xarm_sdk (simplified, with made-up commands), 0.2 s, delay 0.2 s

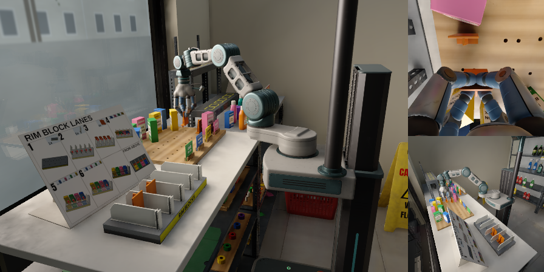R 637 -280 991, 1 -1 -100, 72 70 0, 5, tips 0 -11 155, 11 0 155, 0 12 157, -12 0 157. Base. Camera 4 1202 1395, 32 -89 -31, -94 -33 -4
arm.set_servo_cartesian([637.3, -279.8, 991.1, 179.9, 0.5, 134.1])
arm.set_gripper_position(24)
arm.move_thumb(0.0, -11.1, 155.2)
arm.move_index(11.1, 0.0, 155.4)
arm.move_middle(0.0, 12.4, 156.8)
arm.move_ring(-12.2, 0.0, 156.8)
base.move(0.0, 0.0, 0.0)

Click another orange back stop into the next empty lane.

arm.set_servo_cartesian([611.2, -184.5, 1024.5, 179.4, 0.8, 134.1])
arm.set_gripper_position(0)
arm.move_thumb(0.0, 11.9, 139.1)
arm.move_index(-23.6, 0.0, 127.6)
arm.move_middle(0.0, -26.9, 124.5)
arm.move_ring(27.1, 0.0, 124.5)
base.move(0.1, 0.0, 0.0)
